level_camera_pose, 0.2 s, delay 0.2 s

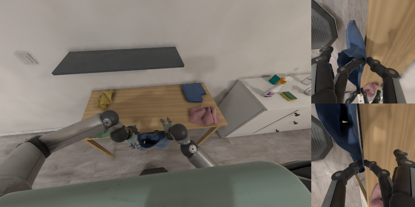R 69 658 275, -15 91 39, -8 -41 91, 0, tips 0 -10 146, 23 78 145, 0 6 148, -23 87 142. L -124 656 254, 14 93 33, -10 -32 94, 0, tips 0 16 145, 23 -77 146, 0 -1 145, -23 -87 142. Base. Head -6 52. Camera 768, 0 79 61, 100 0 0
R517664319485591539492459591000t500500500i500500500m500500500r500500500 L469664313514593533490468594000t500500500i500500500m500500500r500500500 B500500500 E500500

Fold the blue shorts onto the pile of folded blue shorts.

R524666320485591539492459591000t500528482i500501500m500458469r500502499 L476665315512594532506468594000t500475487i500499500m500532475r500498498 E500499
